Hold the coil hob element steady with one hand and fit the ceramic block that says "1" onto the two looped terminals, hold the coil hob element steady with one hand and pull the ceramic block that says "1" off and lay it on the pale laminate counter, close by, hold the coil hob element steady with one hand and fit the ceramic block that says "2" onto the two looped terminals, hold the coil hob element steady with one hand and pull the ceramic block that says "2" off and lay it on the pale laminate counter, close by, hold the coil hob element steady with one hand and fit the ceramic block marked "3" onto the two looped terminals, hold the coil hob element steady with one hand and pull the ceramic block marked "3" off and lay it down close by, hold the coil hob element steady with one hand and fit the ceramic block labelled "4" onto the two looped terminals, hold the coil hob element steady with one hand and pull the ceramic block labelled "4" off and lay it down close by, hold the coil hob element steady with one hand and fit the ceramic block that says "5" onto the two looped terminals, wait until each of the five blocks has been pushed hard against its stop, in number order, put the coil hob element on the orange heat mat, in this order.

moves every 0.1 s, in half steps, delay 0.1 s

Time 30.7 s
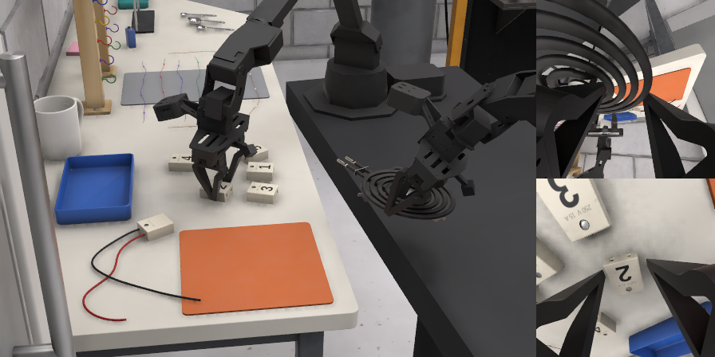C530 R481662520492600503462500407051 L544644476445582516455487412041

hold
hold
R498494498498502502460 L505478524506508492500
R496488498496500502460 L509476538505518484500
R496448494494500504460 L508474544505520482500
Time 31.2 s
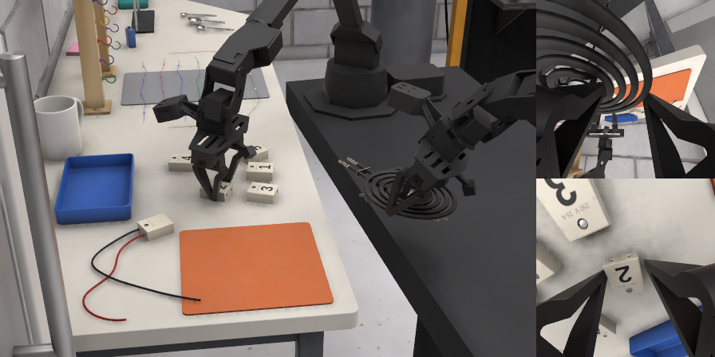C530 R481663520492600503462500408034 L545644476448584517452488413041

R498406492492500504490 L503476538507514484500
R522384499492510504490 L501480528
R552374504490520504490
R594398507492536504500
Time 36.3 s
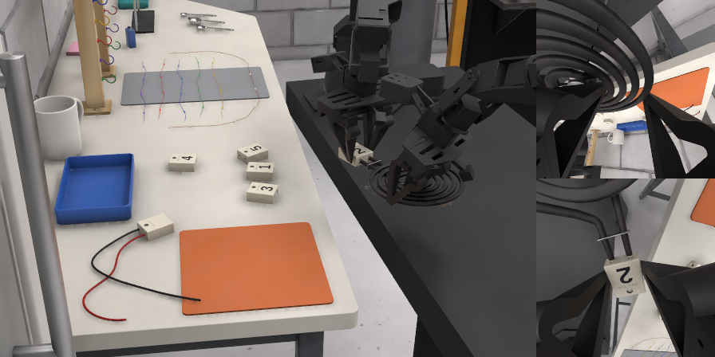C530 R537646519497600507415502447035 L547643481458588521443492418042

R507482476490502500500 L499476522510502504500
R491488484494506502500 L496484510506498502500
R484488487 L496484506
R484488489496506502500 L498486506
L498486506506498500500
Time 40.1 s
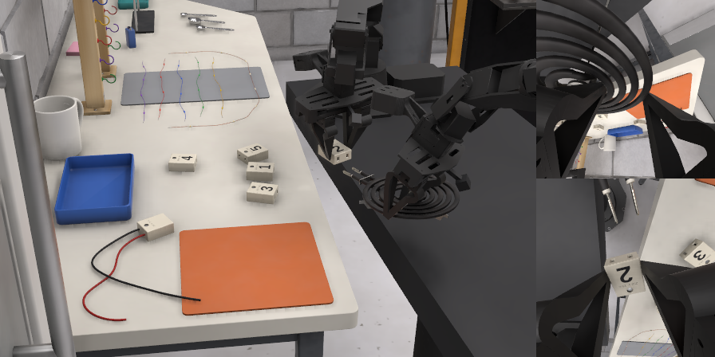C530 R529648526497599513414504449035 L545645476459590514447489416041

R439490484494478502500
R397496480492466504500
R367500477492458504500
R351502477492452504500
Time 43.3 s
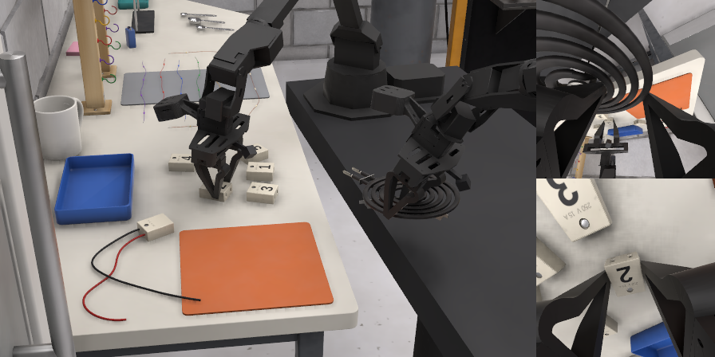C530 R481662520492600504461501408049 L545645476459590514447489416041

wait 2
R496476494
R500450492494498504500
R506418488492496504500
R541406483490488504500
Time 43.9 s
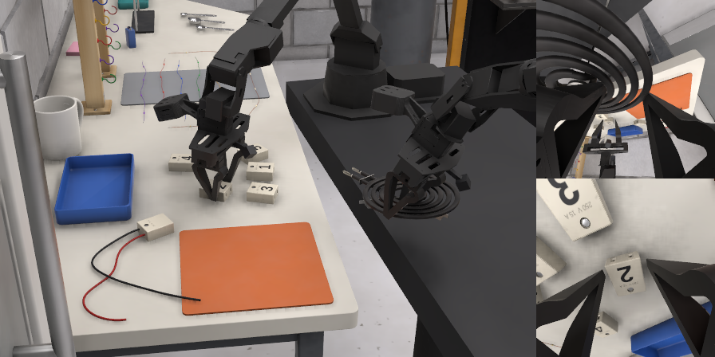C530 R481662521493600505462502408051 L545645476459590514447489416041

R575408477488480506500
R601428476488474504500
R607450478492472502500
R583460483492478502500
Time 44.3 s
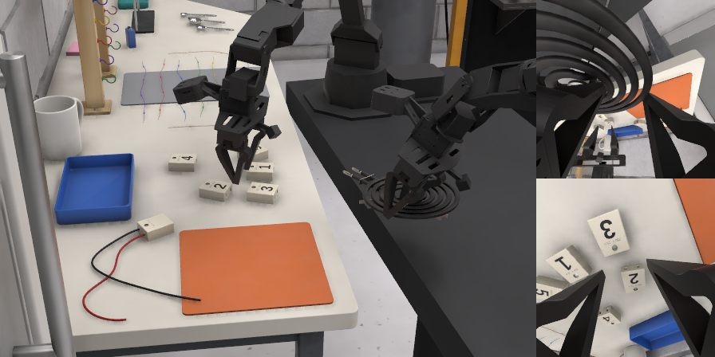C530 R492654519492600502471499404051 L545645476459590514447489416041

R550464488492486502500
hold
hold
hold
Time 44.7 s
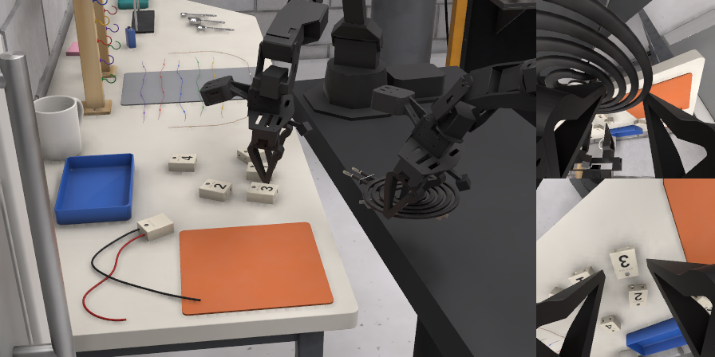C530 R501653517493600501478500402051 L545645476459590514447489416041

hold
R500468494
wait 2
R496496498496502504500
R490522502500506504500
R490536504500508504500
R492542504
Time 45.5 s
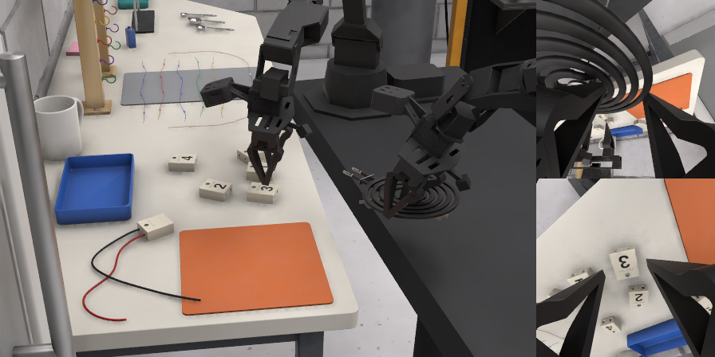C530 R500655518492600501477499403051 L545645476459590514447489416041

R492532502500504502500
R492522502
R492516500
R494514500
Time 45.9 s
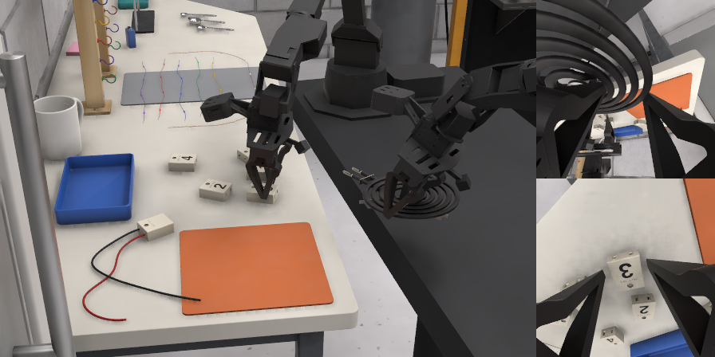C530 R500661518491600502475500403051 L545645476459590514447489416041

hold
hold
hold
hold
hold
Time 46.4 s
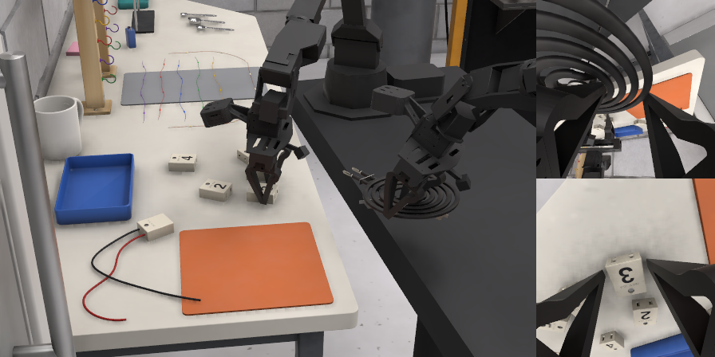C530 R500663518491600503475500403051 L545645476459590514447489416041

R496496500498500502460 L503476526510502506500
R494488498498500502460 L507470540514506508500
R494452494494500502461 L508466546514506510500
R496412492492502504500 L504466544514506510500
R516388497492514504500
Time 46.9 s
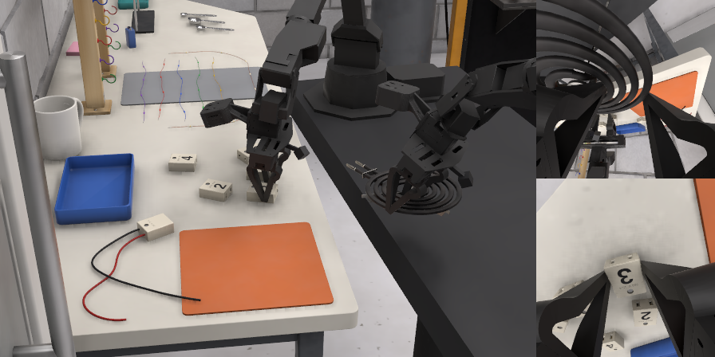C530 R500663519492600504475502403035 L546644479457588518445490417041

R540376503490532504500
R576398515492554502500 L495482516
R605422522494568500500
R621444532496578498500
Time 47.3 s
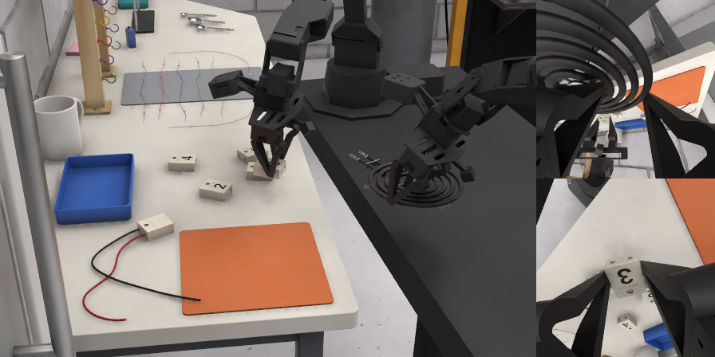C530 R506650521492600504454500411035 L546643481455587519445490417041

R623452534496578498500
R611456526496570500500
R592462513496558500500
R564472496496536500500
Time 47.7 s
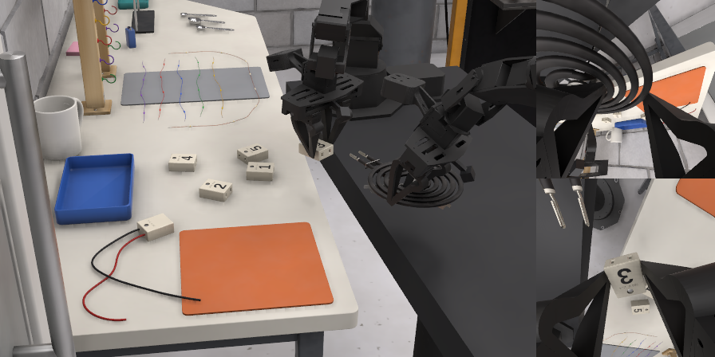C530 R524646525495600508423501436035 L546643481455587519445490417041

R539482485496518500500
R517484485
hold
hold
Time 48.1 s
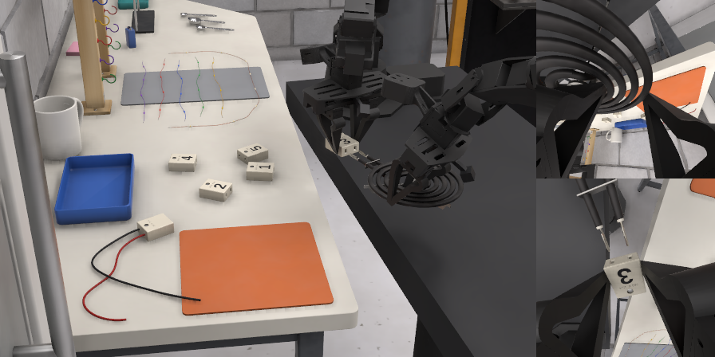C530 R532645525497600509414502449035 L546643481455587519445490417041

hold
hold
R505490484496500502500
R509492478494500504500
R513492474496498504500
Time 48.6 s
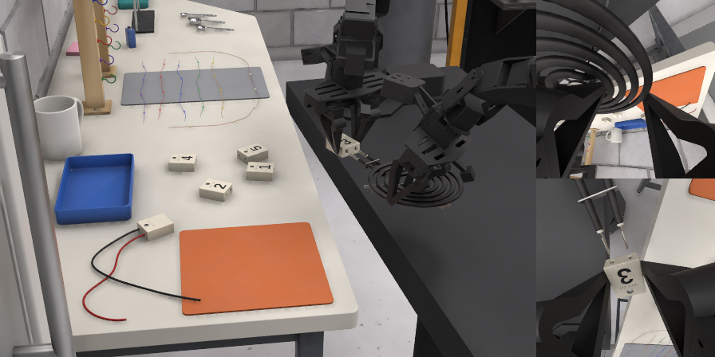C530 R532646524496600509414501450035 L546643481455587519445490417041

R515490477496498502500
R511488480
hold
hold
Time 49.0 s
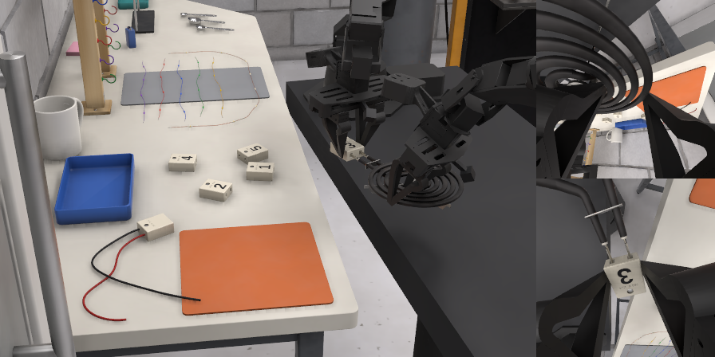C530 R534646522496600509414501449035 L547643481455587519445490417041

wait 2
R511486482492496500500 L495480516508500502500
R519486475490494500500 L497478520
R529482467488492500500 L499474526510502504500
R539480459486490499500 L501470532512504504500
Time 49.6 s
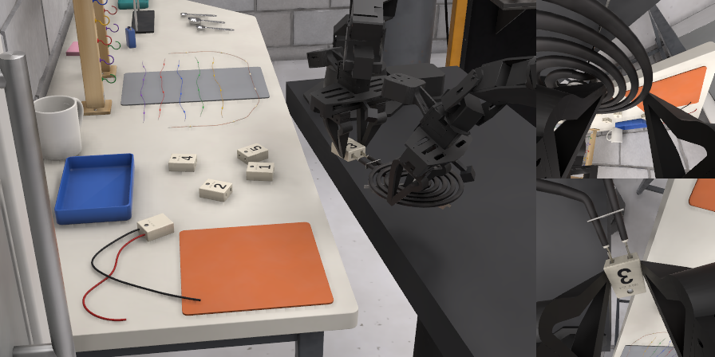C530 R534646522495600508414500449035 L547643481456588519445490417041

R552474452484482499500 L505466540516506505500
R562472446482472499500 L506462546518510507500
R564470444482468499500 L508460548
R568468442480468497500 L508460552518510507500
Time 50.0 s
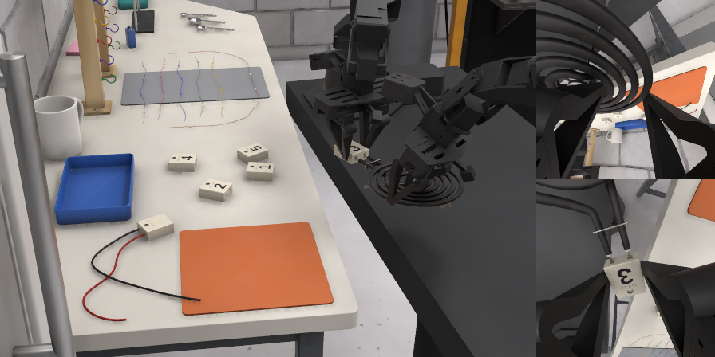C530 R535646520495600507416500446035 L547643481456587520445490417042

R570466444 L510460552
R572466447478484495500
R574466449478504495500
R576466451478524495500
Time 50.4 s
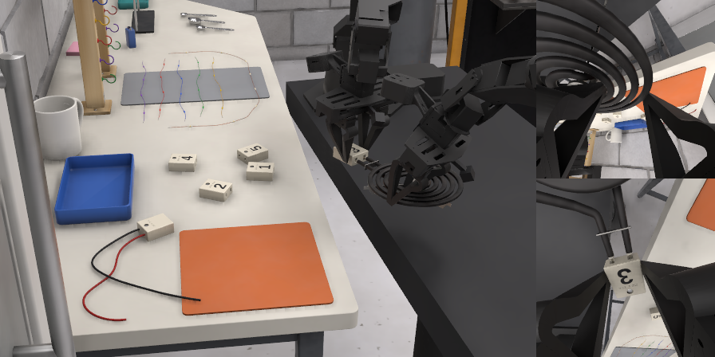C530 R535646519494599508419500441035 L546643481456588519445490417042

R574466455480526493500
R568466456480514493500
R558466454478486495500
R552466452478462497500
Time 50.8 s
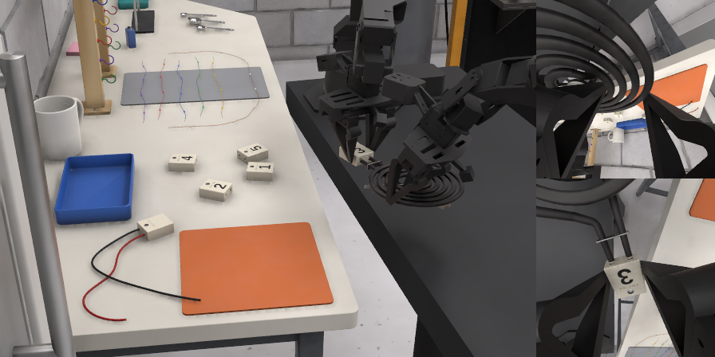C530 R537646519495600508413500451035 L546643481456587519443489418042

R552466452478456497500
R554466452478464497500
R562466454478480497500 L512458556520510507500
R568464454478494495500 L512456558
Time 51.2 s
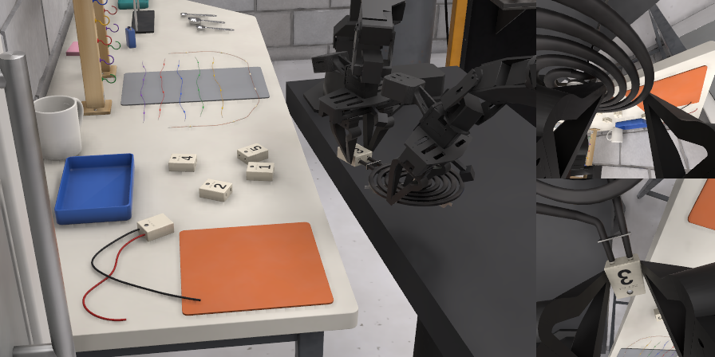C530 R536646518494600507417499444035 L546643481456587520445490417042

R568464452478496495500 L512456558520512507500
R566466454 L512458556
R551470460482496497500 L508462548518508505500
R535476467486498497500 L505470538514506504500
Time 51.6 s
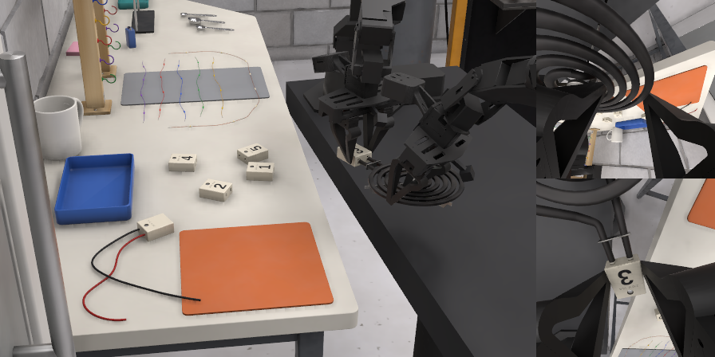C530 R536646518494600507416499446035 L546643481455587520444490417042

R515480477490500498500 L501476526510502502500
R499486484496504498500 L497482516508500502500
R492486488 L496484512506498502500
R490488490496506498500 L496484512
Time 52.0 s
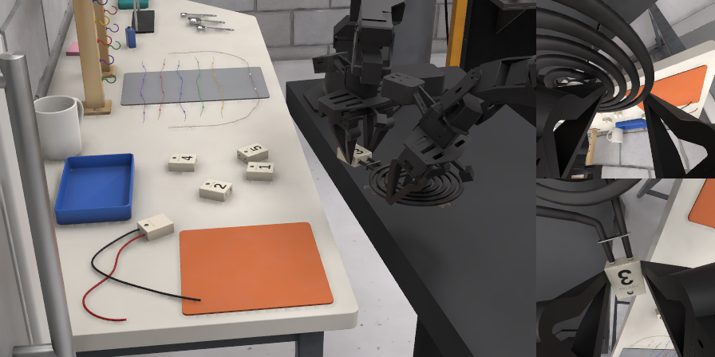C530 R536647518495600508416500446035 L546643481456587519444490418042

hold
hold
R496486492496504500514
R498486492496502500500
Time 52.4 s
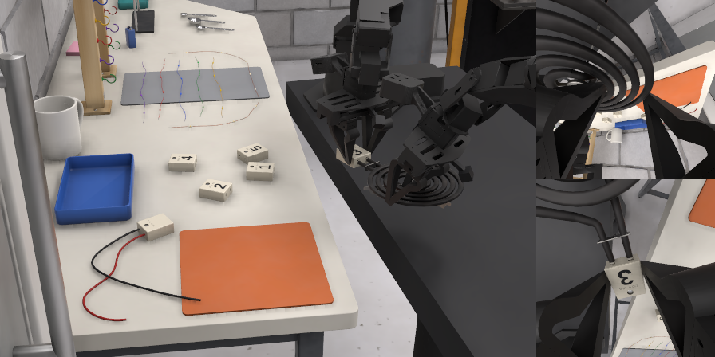C530 R536647518496600508415501447046 L546643481456587519445490417042

R498484492
R500484492
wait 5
R502494498496500500460 L496484508506498502500
R502500502498500500460 L496484506504498502500
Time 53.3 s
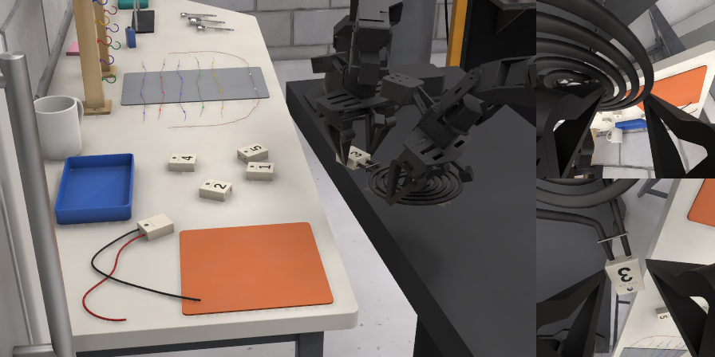C530 R536646518496600508415501447049 L546643481456587519445490417042

R490506512502498500460 L492488496502496502500
R477508521506496500490 L491494486498494500500
R465508527510492502490 L487496478496490500500
R457508534512492502490 L485498469
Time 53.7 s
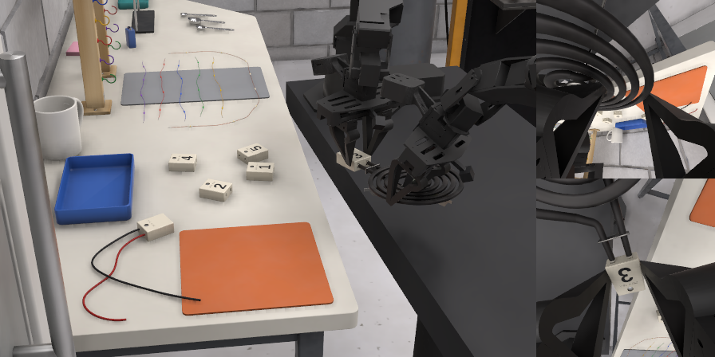C530 R536647518496600508416501446034 L546643481456588519444490418042

R455508536512500502500 L485500469494488500500
R453508538514508503500 L483500467
R450508542514522503500
R450506544514536503500 L481502467
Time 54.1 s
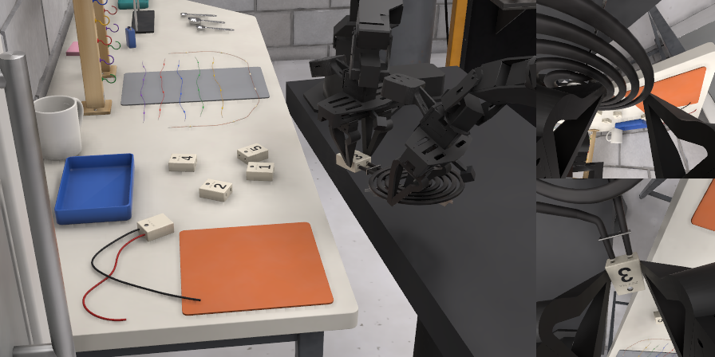C530 R536648518496600508418501443034 L547643481456588519445490417042

R452506544514540503500 L481502467
R463500533508528502500
R487494516500502502500 L488490494
R500490508498482500500
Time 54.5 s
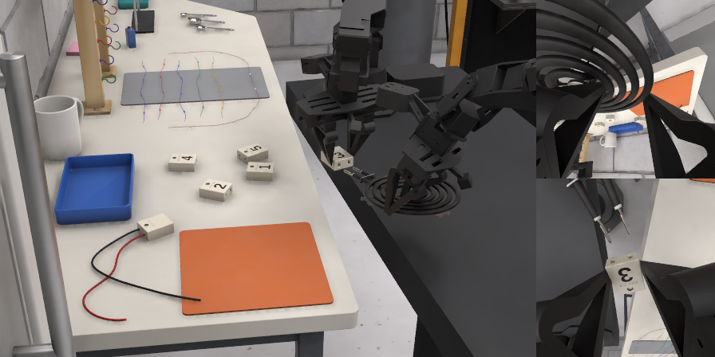C530 R529650524497599515408504460034 L545645477456589513448487416042

R498486504496476500500
R496482502494480500500 L498486506
R496478500492488502500
R496476498
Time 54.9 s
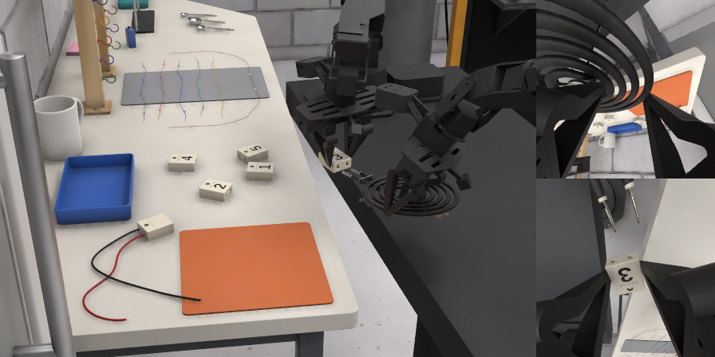C530 R529652526497598517413506450034 L545645476456589513448487415042

hold
hold
R472482487492482502500
R447486478492464504500
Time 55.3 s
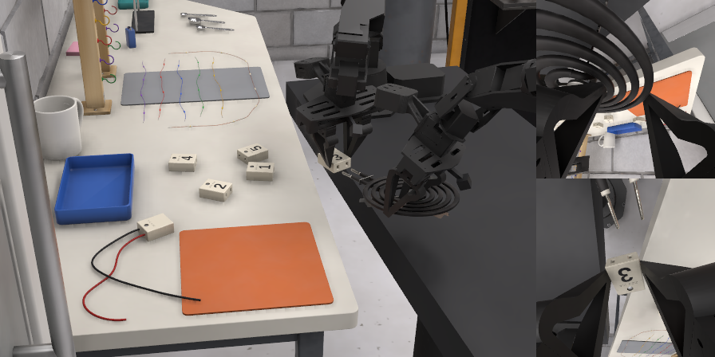C530 R529652526496598517414505449034 L545645476456589513448487415042

R411488467492442504500
R387490460492430506500
R375490460492422506500
R377488460490422506500
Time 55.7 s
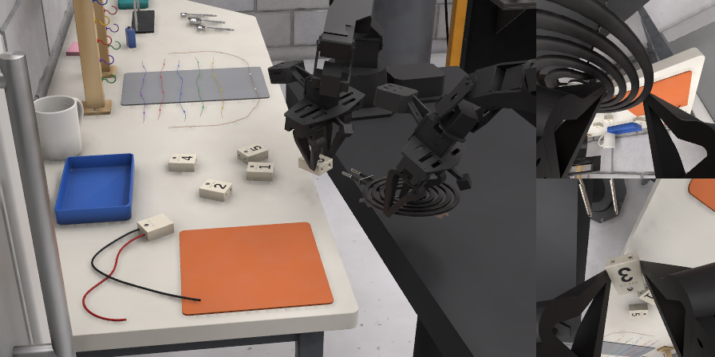C530 R519652523492599514432504426034 L545645476456589513448487415042

R393498462490434506500
R419510469492450506500
R453524480494472504500
R478532487
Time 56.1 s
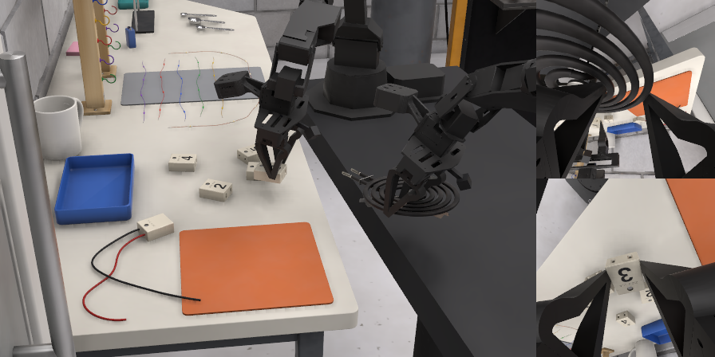C530 R501654519486599506469502405034 L545645476456589513448487415042

R492530494498496502500
R496526498
R498520500
R498514498498500502500
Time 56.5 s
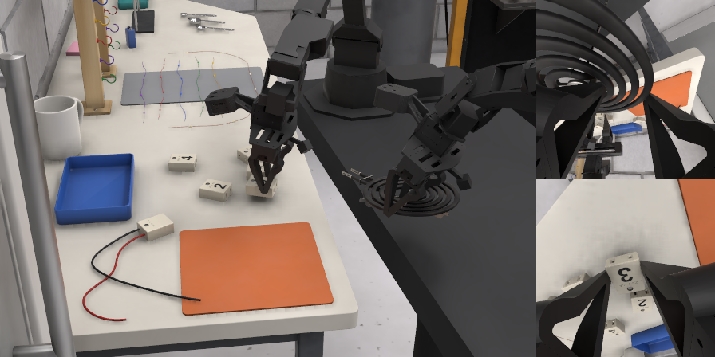C530 R500659518486599505472501404034 L545645476456589513448487415042

R498508498
hold
hold
R496482494496500502500
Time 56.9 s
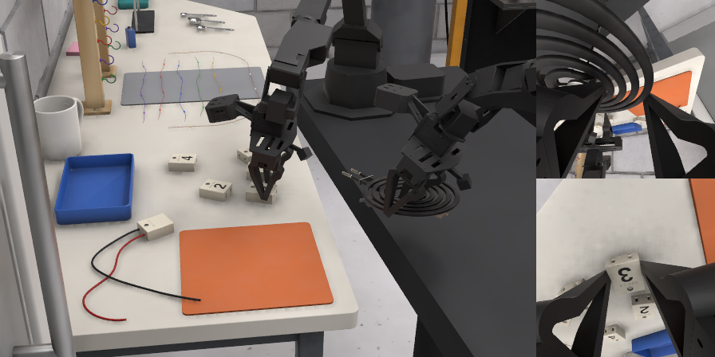C530 R500662518486599505472501404034 L545645476456589513448486415042

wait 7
R496482494496500502516
hold
hold
R496460492
R494426492492500502500
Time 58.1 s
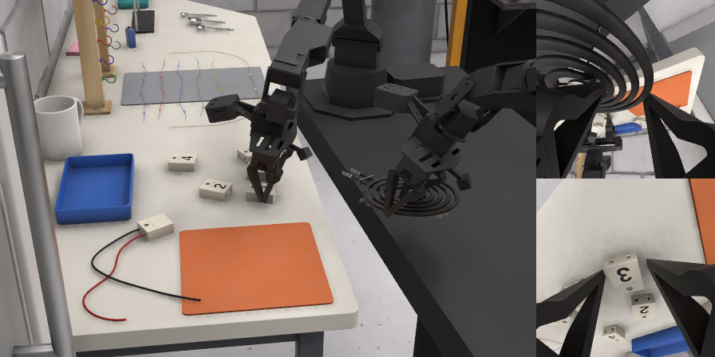C530 R500662518486599505472501404050 L545645476456589513448486415042

R474412507490496502500
R441418534488492502500
R408434563488488502500
R387456586492488500500
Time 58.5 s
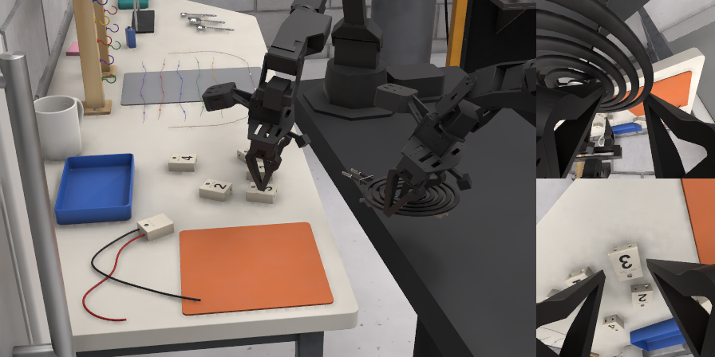C530 R498656519486599505476501403050 L545645476456589513448486415042

R381466592492488498500
R383468590492488498500
R391472580492488500500
R401480569494490500500
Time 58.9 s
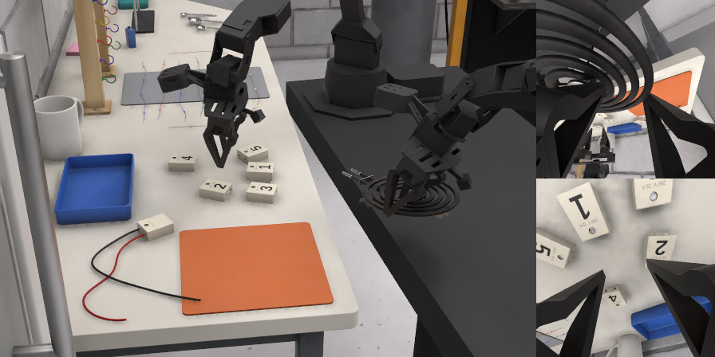C530 R480654534489599503484501401050 L545645476456589513448486415042

R422482551496492500500
R445482534496494500500
R463484515
hold
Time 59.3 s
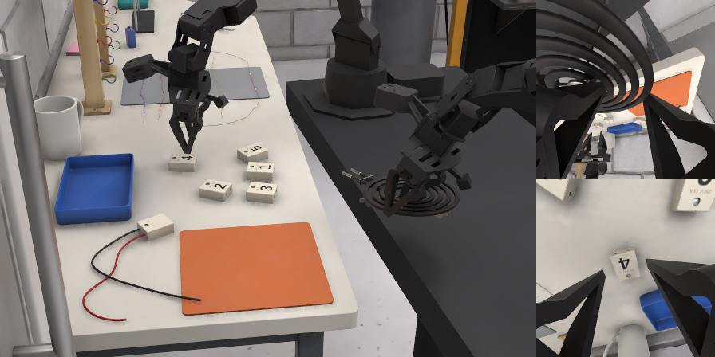C530 R467653545491600502489501401050 L545645476456589513448486415042

hold
hold
hold
R500504494496498502500
R504522492494496502500
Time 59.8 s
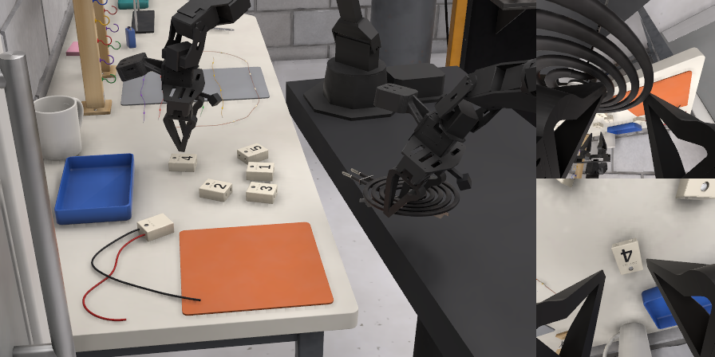C530 R465653546491600501490501401050 L545645476456589513448486415042

R506534492
R506536494
R502530496
R496524498498500502500
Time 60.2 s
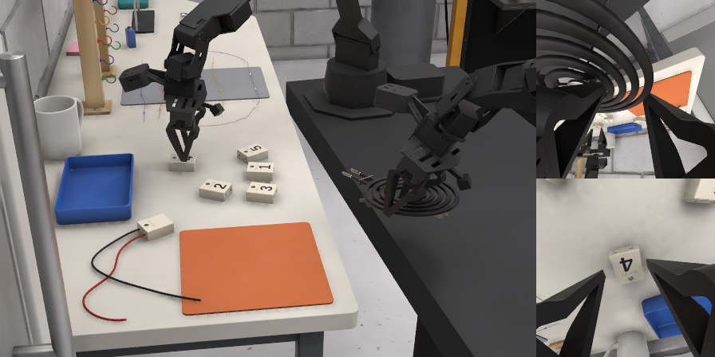C530 R466659546491600500491499400050 L545645476456589513448486415042

R494518498
R494514500
R494508500
hold
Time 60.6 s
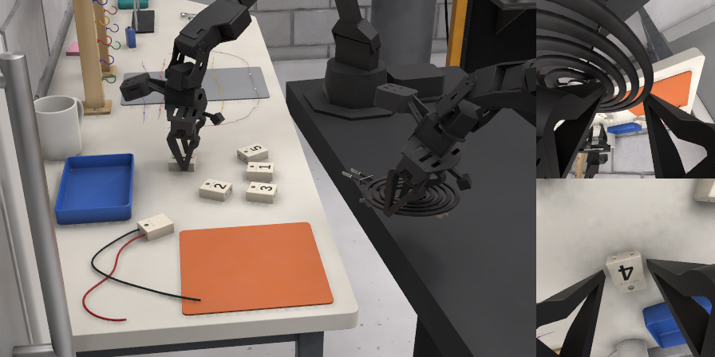C530 R465662545491600499491498400050 L545645476456589513448486415042

hold
R496496500
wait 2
R496496500498500502460 L503474520514502504500
R496488500498500502460 L509466530520504507500
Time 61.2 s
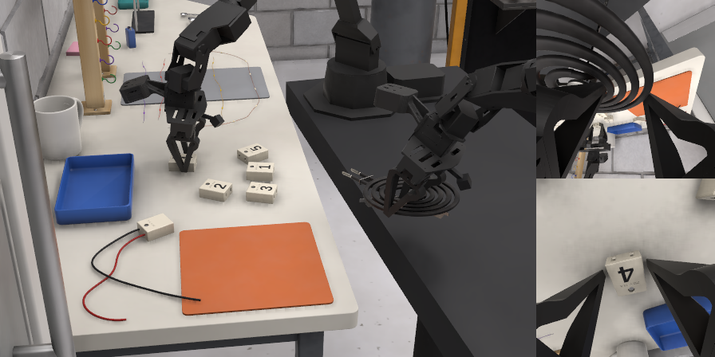C530 R465663545491600499491498400050 L545645476456589513448486415042

R494450494496500504460 L511462534524504507500
R496410490494502506490 L509462530520504507500
R525388483494512506490 L503466520
R557384472492526508490 L499472514512502504500
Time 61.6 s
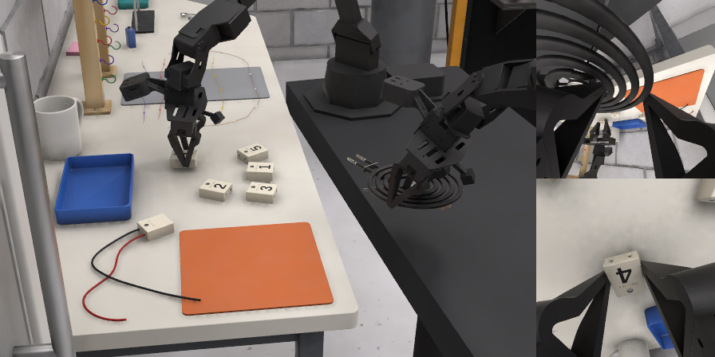C530 R466660546492600501491500400035 L546643480455587520447492416042

R599408462494540506500
R632434457496546504500
R650452457496552502500 L498474506
R654460459496554500500
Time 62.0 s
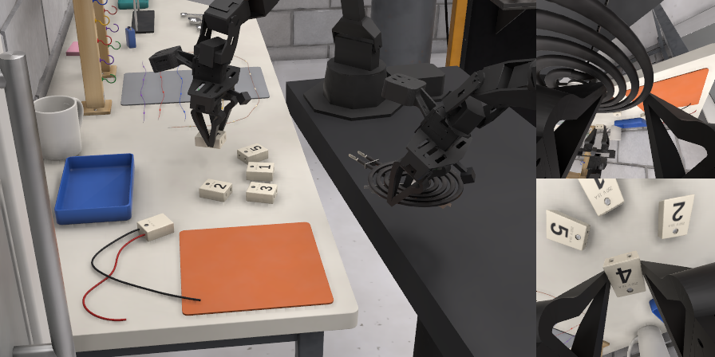C530 R484649540492600502462499407035 L546643481455586522446493416042

R652464459496556500500
R647468461494556500500
R648464455492558500500
R646460453492556500500
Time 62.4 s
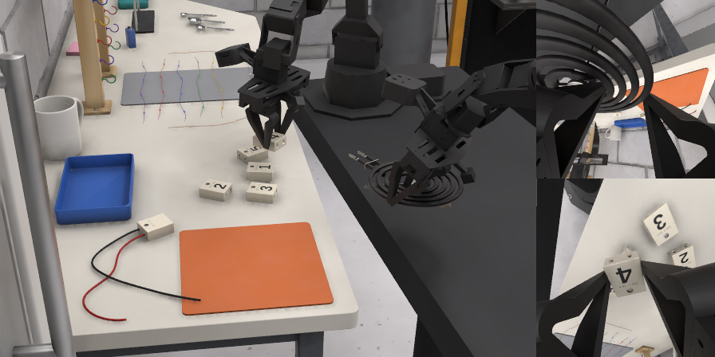C530 R509647533493600504433499426035 L546643481455586522446493416042

R636468455494550498500
R618474454496540498500
R582480459496526500500
R549486464
